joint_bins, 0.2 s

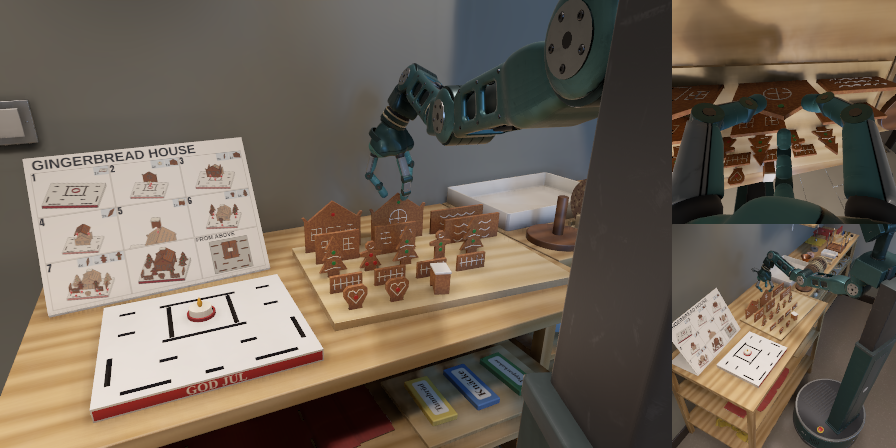R joints -7 66 38 28 -89 111, 692 103 137, 5 -16 -99, -22 -97 14, 45, tips 0 -31 153, 27 15 153, -27 15 152. Torso joints 635. Base. Camera -325 243 448, 93 0 -36, -1 -100 -2

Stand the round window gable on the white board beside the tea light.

129 127 121 130 135 124 61 128 130 128 126 127 128 129 127 128 128 128 128 128
